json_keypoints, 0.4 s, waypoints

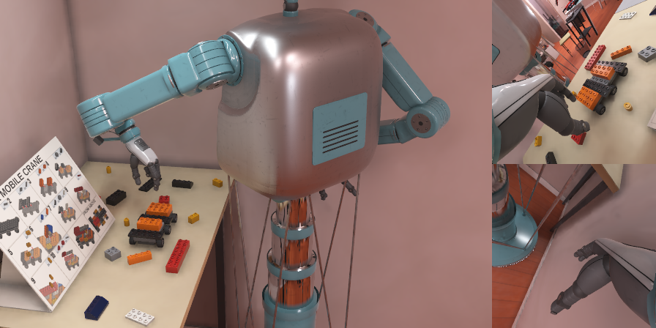R 93 -275 -11, -28 -30 -91, 87 33 -38, 96, tips 15 -12 123, 21 106 124, 4 106 125. L 334 281 107, 0 -1 -100, 93 37 0, 33, tips 15 -14 125, 15 -81 126, 6 -44 74. Base. Camera -1142 999 982, 72 -53 -45, -59 -80 -1
{"right": {"points": [126.5, -238.2, 97.8, 42.6, -293.8, 10.4, 143.2, -255.7, -33.2], "thumb": [15.0, -12.0, 123.1], "index": [21.2, 105.7, 124.2], "middle": [4.0, 106.2, 125.3]}, "left": {"points": [333.9, 282.2, 226.6, 358.7, 291.1, 106.6, 309.1, 271.3, 106.7], "thumb": [15.2, -13.8, 124.7], "index": [15.4, -80.5, 125.8], "middle": [6.4, -43.7, 74.2]}, "base": [0.0, 0.0, 0.000]}

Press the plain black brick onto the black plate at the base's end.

{"right": {"points": [126.5, -238.2, 98.0, 42.7, -293.7, 10.5, 143.2, -255.6, -33.1], "thumb": [15.0, -11.9, 123.1], "index": [21.2, 105.6, 124.3]}, "left": {"points": [383.4, 288.6, 213.5, 418.9, 280.2, 93.6, 348.7, 296.6, 93.4], "thumb": [15.3, -0.7, 124.7], "index": [15.4, -92.8, 125.7], "middle": [6.3, -43.6, 74.7]}}
